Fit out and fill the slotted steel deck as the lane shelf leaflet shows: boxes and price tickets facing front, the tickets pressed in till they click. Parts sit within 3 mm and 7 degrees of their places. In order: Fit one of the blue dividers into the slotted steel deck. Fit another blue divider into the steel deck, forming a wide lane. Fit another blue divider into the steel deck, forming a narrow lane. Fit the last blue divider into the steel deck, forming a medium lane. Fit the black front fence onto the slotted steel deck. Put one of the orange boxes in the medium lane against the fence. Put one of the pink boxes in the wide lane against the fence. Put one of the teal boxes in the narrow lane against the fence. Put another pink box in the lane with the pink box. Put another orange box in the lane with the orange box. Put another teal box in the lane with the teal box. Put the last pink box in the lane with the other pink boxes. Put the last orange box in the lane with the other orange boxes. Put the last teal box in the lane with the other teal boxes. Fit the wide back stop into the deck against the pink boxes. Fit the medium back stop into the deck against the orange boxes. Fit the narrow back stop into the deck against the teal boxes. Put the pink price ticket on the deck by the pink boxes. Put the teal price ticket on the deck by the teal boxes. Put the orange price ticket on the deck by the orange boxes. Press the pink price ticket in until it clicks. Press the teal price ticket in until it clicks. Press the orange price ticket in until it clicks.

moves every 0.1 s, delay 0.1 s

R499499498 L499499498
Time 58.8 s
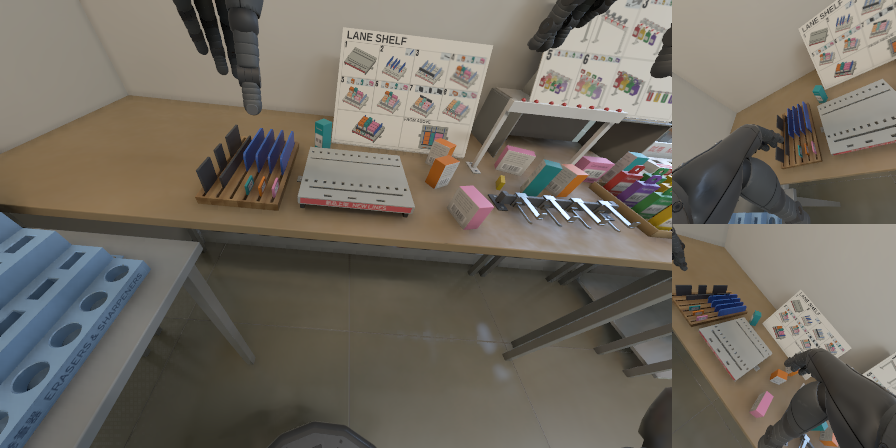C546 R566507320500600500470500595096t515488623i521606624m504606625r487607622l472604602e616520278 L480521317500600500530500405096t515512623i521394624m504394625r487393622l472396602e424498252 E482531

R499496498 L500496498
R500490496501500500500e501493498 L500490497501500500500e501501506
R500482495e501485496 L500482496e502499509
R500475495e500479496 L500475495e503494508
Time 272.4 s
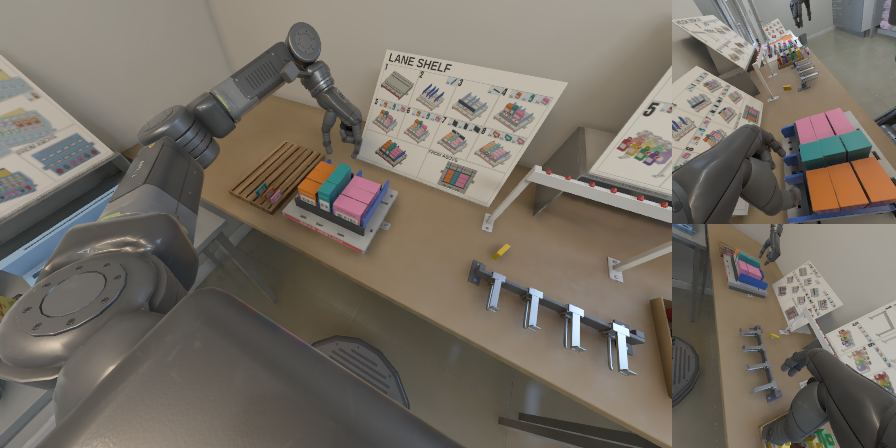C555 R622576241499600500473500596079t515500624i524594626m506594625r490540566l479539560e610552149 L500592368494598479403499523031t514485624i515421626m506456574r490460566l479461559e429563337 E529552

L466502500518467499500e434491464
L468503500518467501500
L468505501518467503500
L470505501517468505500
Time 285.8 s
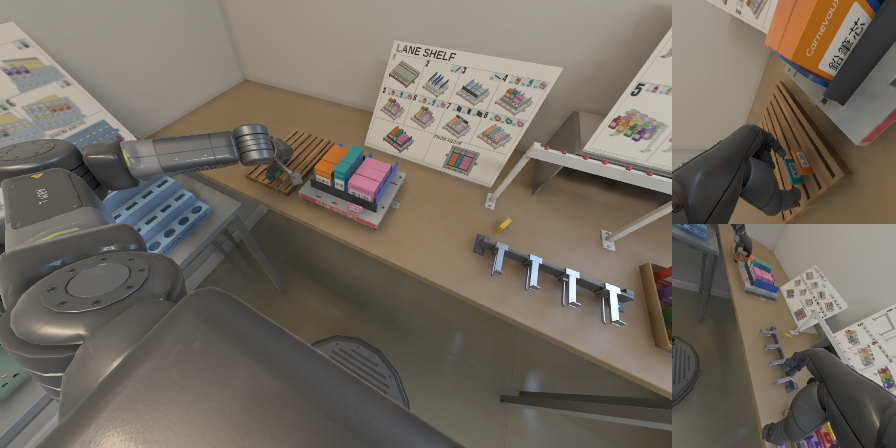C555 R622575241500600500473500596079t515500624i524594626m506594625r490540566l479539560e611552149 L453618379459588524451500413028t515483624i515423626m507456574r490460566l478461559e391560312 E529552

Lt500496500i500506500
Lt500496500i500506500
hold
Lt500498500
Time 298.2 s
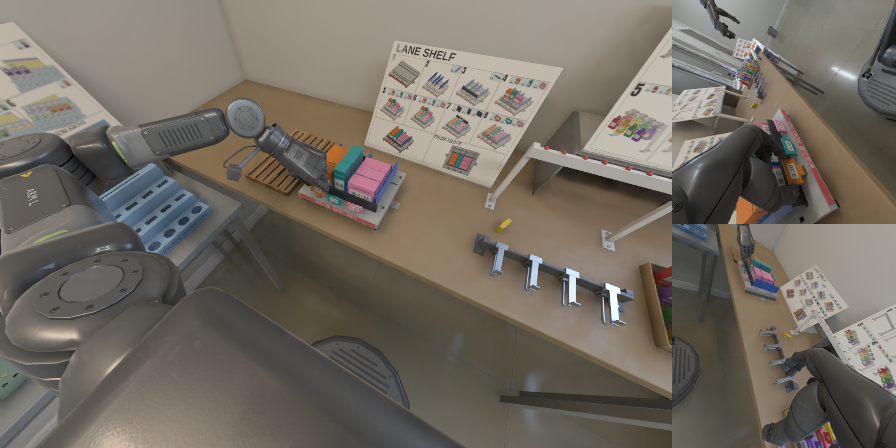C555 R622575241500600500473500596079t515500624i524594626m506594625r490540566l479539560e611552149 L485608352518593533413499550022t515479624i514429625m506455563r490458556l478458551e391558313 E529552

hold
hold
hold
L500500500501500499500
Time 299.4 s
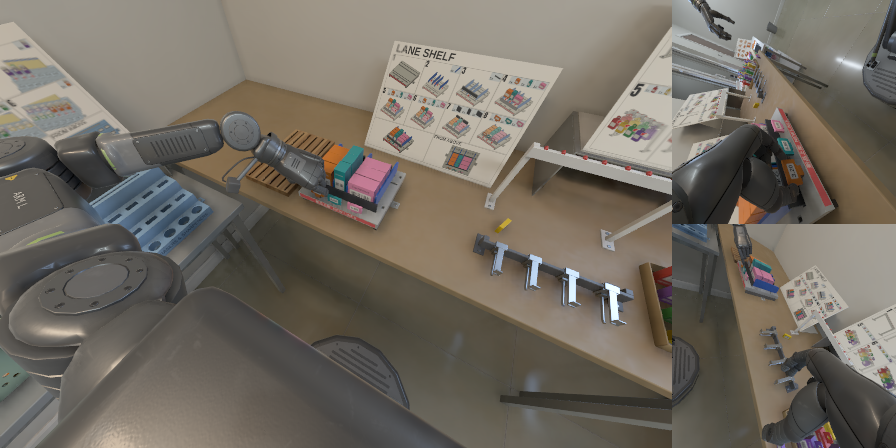C555 R622575242500600500473499596079t515500624i524594626m506594625r490540566l479539560e611552150 L485609352522588541413499550022t514479624i514430625m506455563r490458556l478458551e388557309 E529552

hold
hold
Lt501494499i501506499
Lt501500500i500500501
Lt500501500i500499500
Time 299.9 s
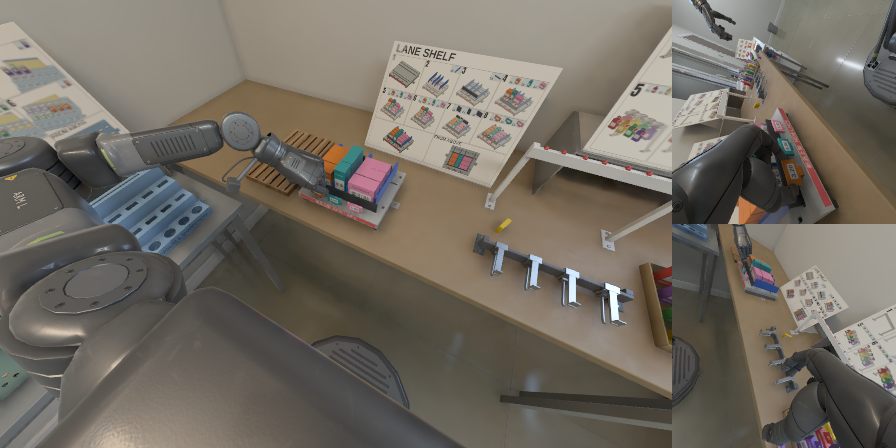C555 R622575242500600500473499596079t515500624i524594626m506594625r490540566l479539560e611552149 L485609351523588541413500549023t514480624i514429625m506455563r490458556l478458551e388557309 E529552

Lt500501500i500498500
Lt500502500i500497500
Lt500502500i500496500
Lt500504500i500495500
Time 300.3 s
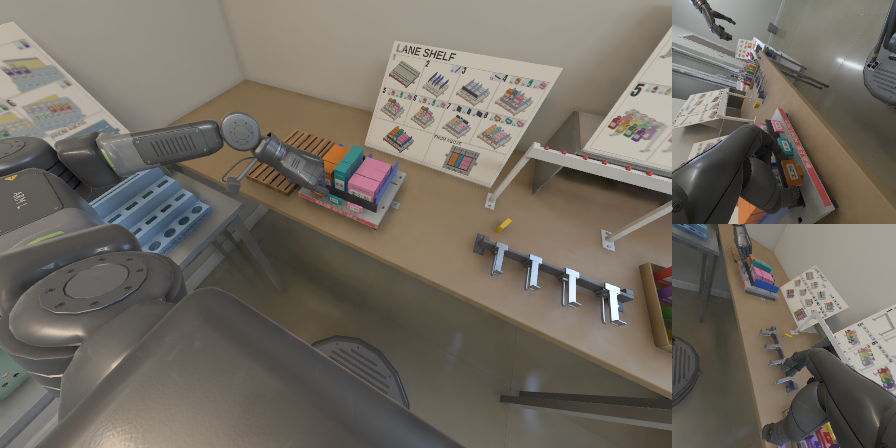C555 R622575242500600500473500596079t515500624i524594626m506594625r490540566l479539560e611552149 L485609351523588541413500550025t513482624i514429625m506455563r490458556l478458551e388557309 E529552

Lt500502500i500494500
Li500493500
Li500493500
L501497501t502493500i501503501m500502511r500502510l501503509
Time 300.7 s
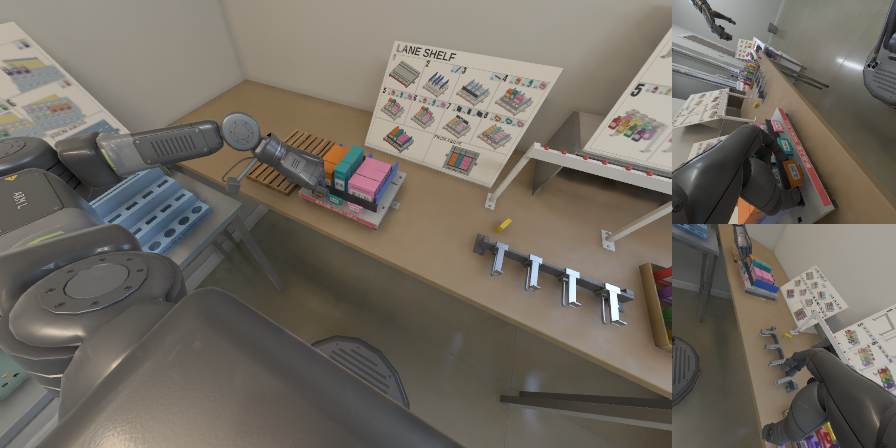C555 R622575242500600500473500596079t515500624i524594626m506594625r490540566l479539560e611552149 L485609352523588541413500550029t513485624i515427625m506455563r490458556l478458551e388557309 E529552

L502491500t502487500i501509501
L509488496t501487500i500510501
L520490490t501488500i500505500
L529495485t500496500i500505500
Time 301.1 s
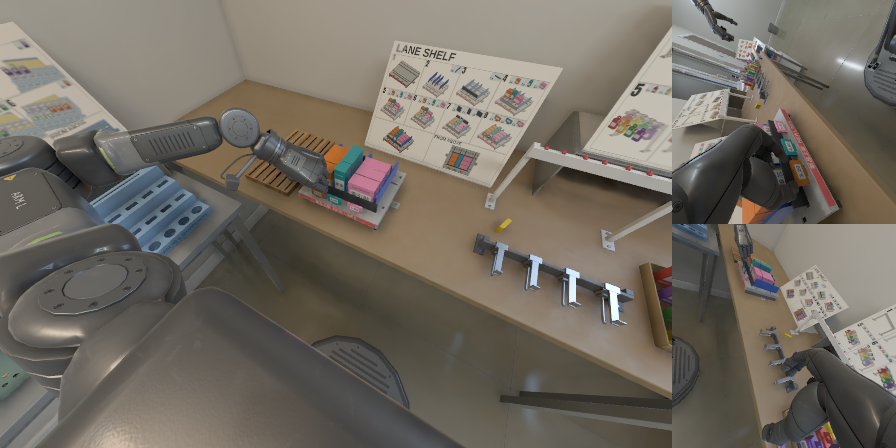C555 R622575242500600500473500596079t515500624i524594626m506594625r490540566l479539560e611552149 L486607351523589541413500550014t515474624i515434626m506457573r490460566l479461559e388557309 E529552

L534498483t500497500
L536500482t500498499i501506499
L536501481t501486496i502515495m500500498r500500498l500500498
L533501483t500498499i500503499m500500501r500499500l499500500
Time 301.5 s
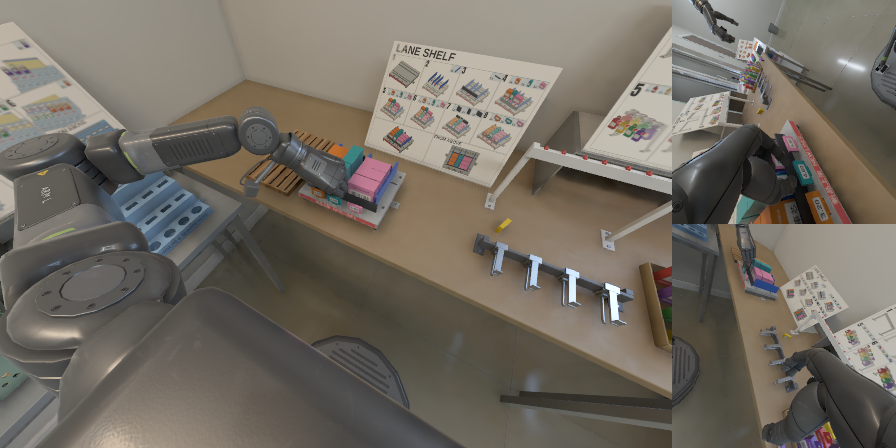C555 R622575242500600500473500596079t515500624i524594626m506594625r490540566l479539560e611552149 L500606343523589541413499550004t515468624i516440625m506457574r490460566l479461559e397562318 E529552

L525500487t500493498i501507498m500500499r500500498l500500499
L516500491t499506502i498492502m500500501r500500501l500500501
Li499493502
L502500499500500499500m500500501
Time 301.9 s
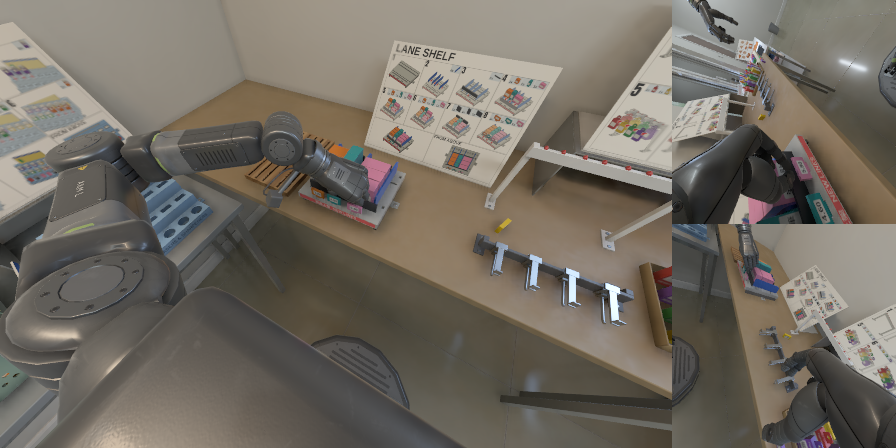C555 R622576241500600500473500596079t515500624i524594626m506594625r490540566l479539560e610552149 L508606339523589541413499549000t515462622i517447623m506457573r490460565l479461559e402564323 E529552

hold
Li500499500
L499501501
L499505501
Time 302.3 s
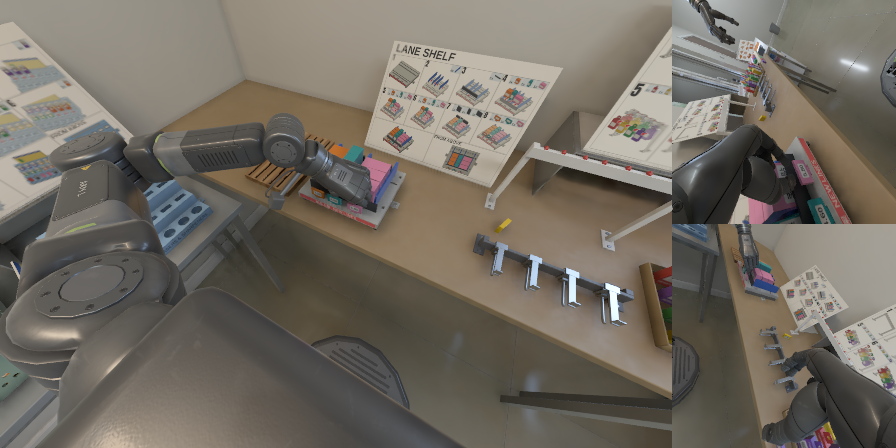C555 R622576242500600500473499596079t515500624i524594626m506594625r490540566l479539560e611552149 L509606338523588541413500549004t515467624i516439625m506457574r490460566l478461559e402564323 E529552

L498510501
L498512501
L499512501
L499512501e500500500
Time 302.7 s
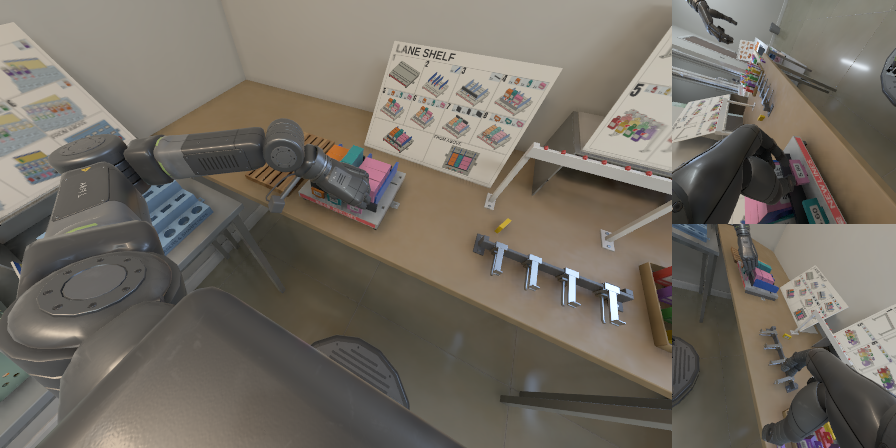C555 R622576242500600501473499596079t515500624i524594626m506594625r490540566l479539560e611552150 L509608339524588541413501549004t514467624i516439625m506457574r490460566l478461559e402565323 E529552

hold
L499505502t502497500i500502500
L498499503t502492498i501506498m500500498r500500498l501500498
L491495506t503487496i502511496m500500497r500500497
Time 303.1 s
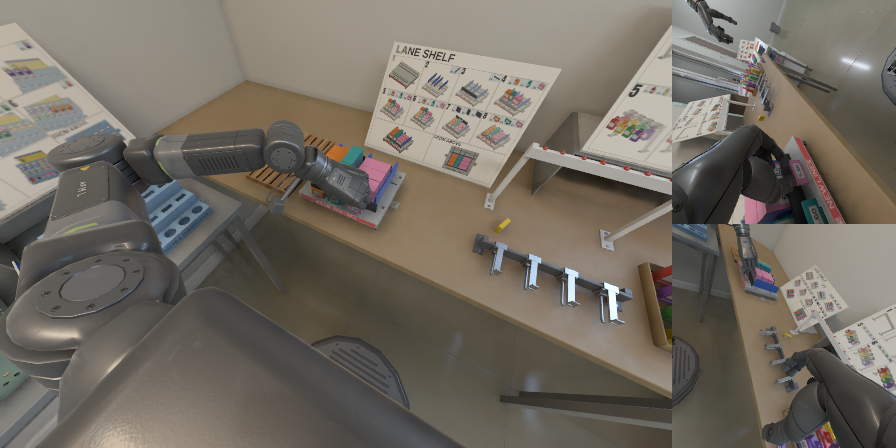C555 R622576242500600500473499596079t515500624i524594626m506594625r490540566l479539560e611552150 L509608339524588541413501549004t514467624i516440625m506457574r490460566l478461559e401564323 E529552

L482493511t502491497i502510497m500500497l501500497
L473494516t500506502i499494502m500500502r500500502l500500502
L469498518m500500502r500500502l500500502
L475504515m500500502r500500502
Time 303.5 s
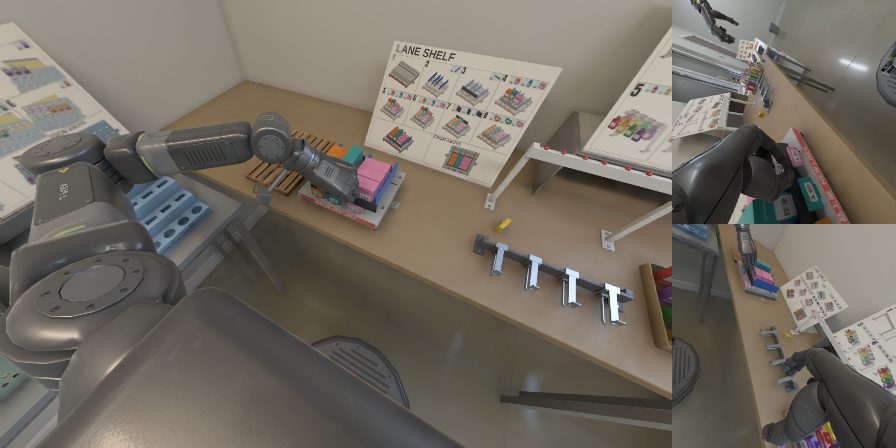C555 R622576242500600500473499596079t515500624i524594626m506594625r490540566l479539560e611552149 L500606343523588541413500549000t515464624i516442625m506457573r490460565l479461559e395561317 E529552

L485509509m500500501r500500501
L494512504
L498512502t500501500
L499512502t501502500
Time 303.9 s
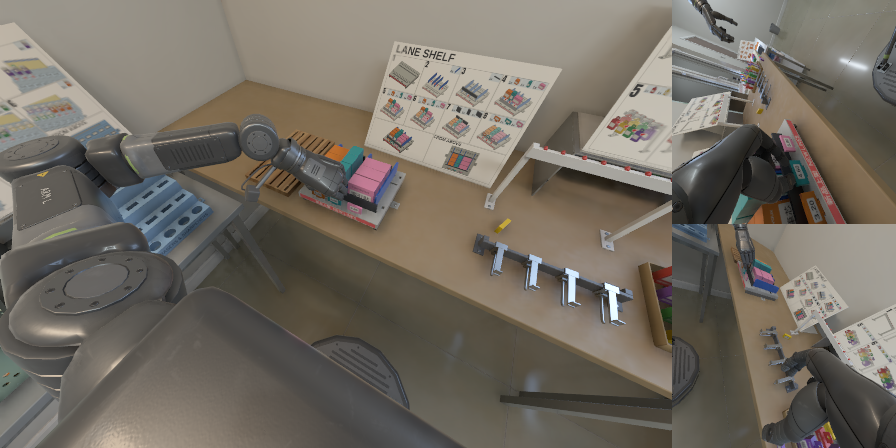C555 R622576242500600501473499596079t515500624i524594626m506594625r490540566l479539560e611552150 L496608346524588541413501549002t514465624i515439625m507457574r490460566l479461559e393560315 E529552

Lt501503501
L499503503t502503501
L496497504t502501500
L486494510t502496499i501505499m500500499r500500499
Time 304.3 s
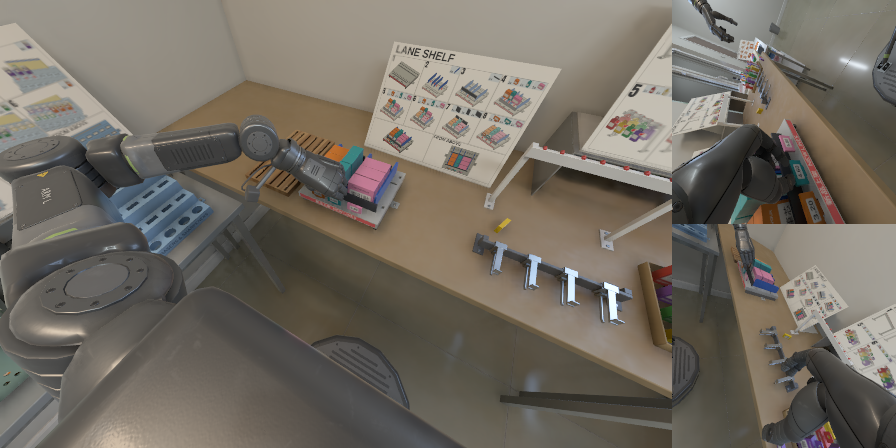C555 R622576242500600500473499596079t515500624i524594626m506594625r490540566l479539560e611552150 L496608346524588541413501550004t514467624i515439625m507457574r490460566l479461559e393560315 E529552

L475494516t501490497i501509497m500500497r500500497l500500497
L472498516t500501500i500499500m499500500r499500500l500500501
L477505513m500500501r500500501l500500501
L487511508
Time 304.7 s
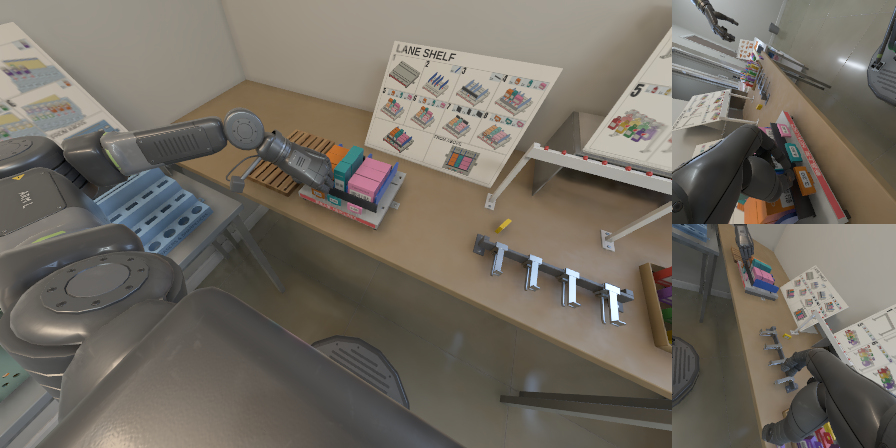C555 R622575242500600500473499596079t515500624i524594626m506594625r490540566l479539560e611552149 L487607351524588541413500550000t516462623i516443624m506457573r490460565l479461559e389558311 E529552

L495513504
L499512502500500501500
L500511502t501496500i501506499m500500499r500500499l500500499
L500504502t501490497i502512496m500500497r500500497l501500497
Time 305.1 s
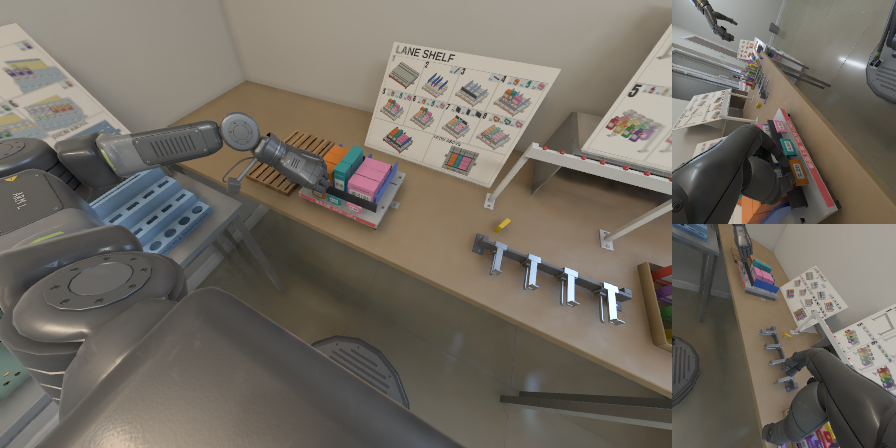C555 R622576242500600501473499596079t515500624i524594626m506594625r490540566l479539560e611552150 L485609352524588542413500549002t515465623i516439625m507456574r490460566l479461560e388557310 E529552

L499497502t502483494i503518493
L499490503t501487495i503516494m500500497r500500497
L500484501t499509503i499492503m500500502r500500502l500500502
L501488499t499510503r500500502l500500502
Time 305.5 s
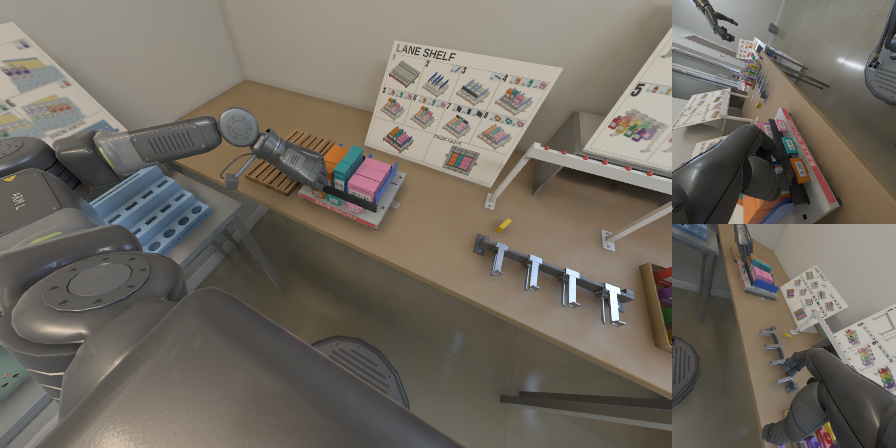C555 R622576242500600500473500596079t515500624i524594626m506594625r490540566l479539560e611552149 L485606352523588541413500549000t516458621i517447623m507456571r490460563l479461557e388557309 E529552

hold
L501499501r500500501l500500501
hold
hold
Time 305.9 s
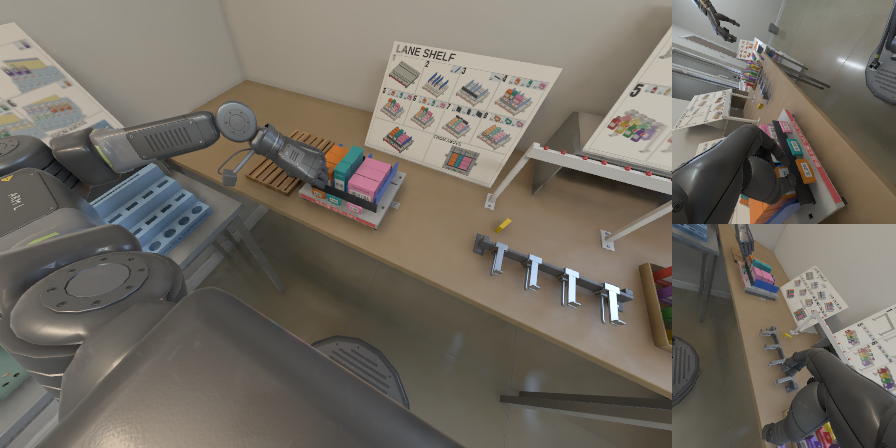C555 R622576242500600500473499596079t515500624i524594626m506594625r490540566l479539560e611552149 L485604352523588541413500550004t515467624i516439625m507456574r490460566l479461559e388557309 E529552

hold
L495495495t500503500i499497500
L488490489t500508500i499492500
L477480478t500513500i499487500
L469472469t500517500i500483500
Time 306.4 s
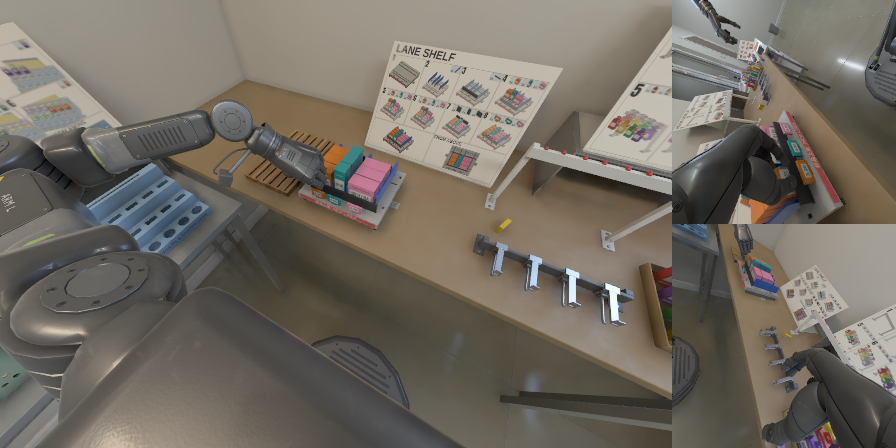C555 R622576241500600500473500596079t515500624i524594626m506594625r490540566l479539560e611552149 L483602350523588541413500550008t515470624i515436625m507456574r490460566l479461559e386555306 E529552

L463467464t500518500i500482500e474477448
L464469464t500519500i500482500
L472476472t500518500i500482500
L482485482t500517500i500483499
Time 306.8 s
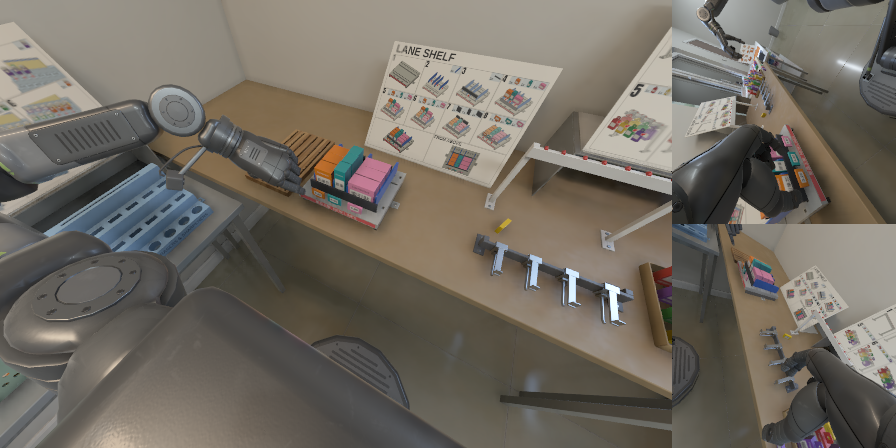C555 R622576242500600500473499596079t515500624i524594626m506594625r490540566l479539560e611552150 L470591337523588542413500549040t515491624i515415626m507456574r490460566l479461559e376546288 E529552

L492493493t500516499i500485498
Lt500510498
hold
hold
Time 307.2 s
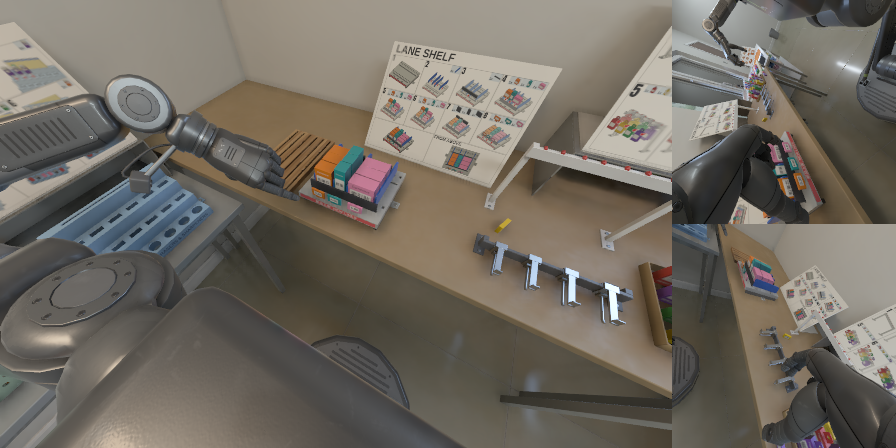C555 R622576242500600500473500596079t515500624i524594626m506594625r490540566l479539560e611552150 L465587332523588541413500550070t515510623i515395624m507456574r490460566l479461559e374544280 E529552

hold
hold
hold
hold
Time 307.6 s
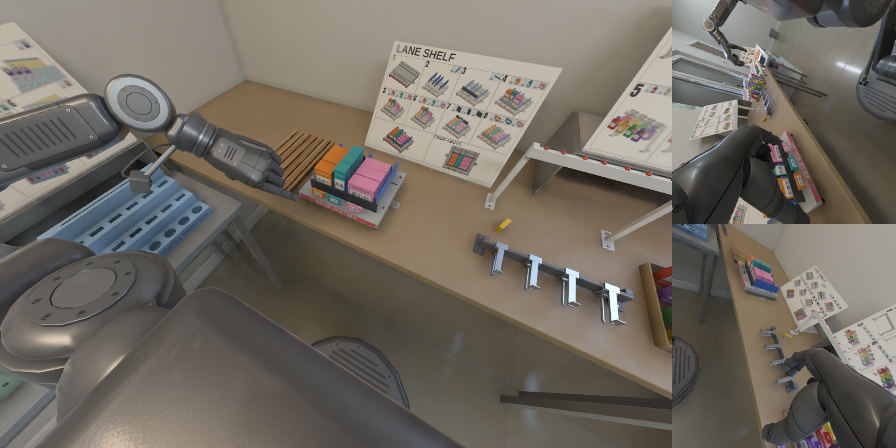C555 R622576242500600500473499596079t515500624i524594626m506594625r490540566l479539560e611552150 L465587332523588541413500550071t515512623i515396624m507456574r490460566l479461559e374544280 E529552

hold
hold
hold
hold
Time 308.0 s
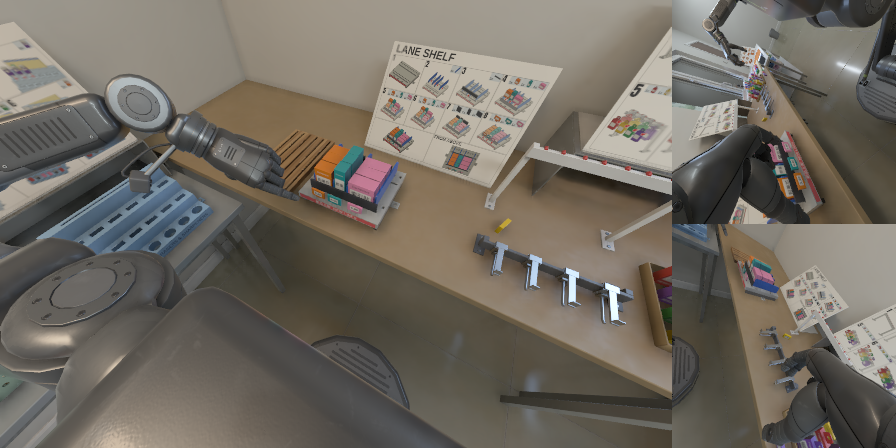C555 R622576242500600500473499596079t515500624i524594626m506594625r490540566l479539560e611552150 L465587332523588541413500550071t515512623i515396624m507456574r490460566l479461559e374544280 E529552

hold
hold
hold
hold
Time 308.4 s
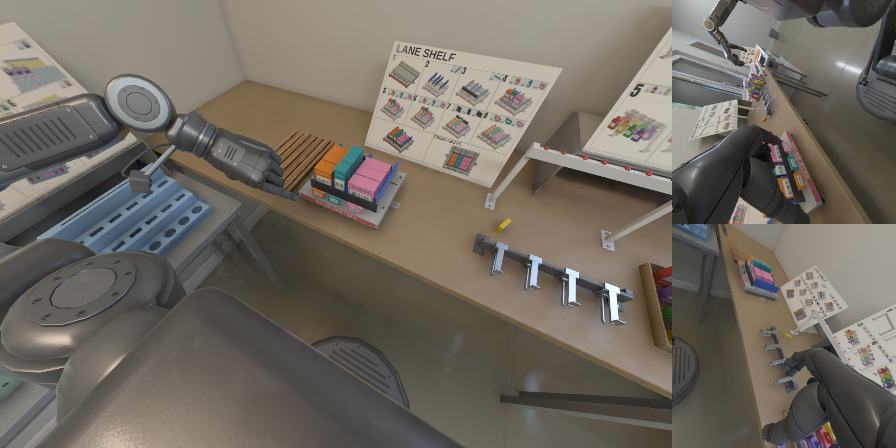C555 R622576242500600500473499596079t515500624i524594626m506594625r490540566l479539560e611552150 L465587332523588541413500550071t515512623i515396624m507456574r490460566l479461559e374544280 E529552

done
